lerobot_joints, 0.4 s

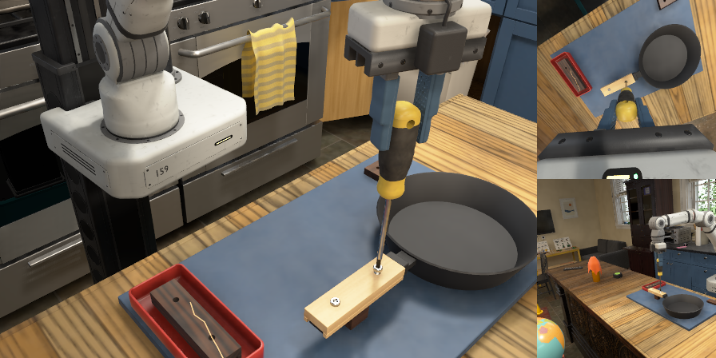R joints 9 34 58 0 87 -163, 679 -98 249, 1 -1 -100, 44 90 0, 31. Torso joints 487. Camera 896 -503 508, -57 59 -58, 72 70 0
{"j1.pos": 8.9, "j2.pos": 33.7, "j3.pos": 58.5, "j4.pos": -0.3, "j5.pos": 87.4, "j6.pos": -162.9, "grip.pos": 28, "t1.pos": 487.1}

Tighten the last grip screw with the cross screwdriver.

{"j1.pos": 8.8, "j2.pos": 34.3, "j3.pos": 57.9, "j4.pos": -0.3, "j5.pos": 87.8, "j6.pos": -114.2, "grip.pos": 20, "t1.pos": 486.9}
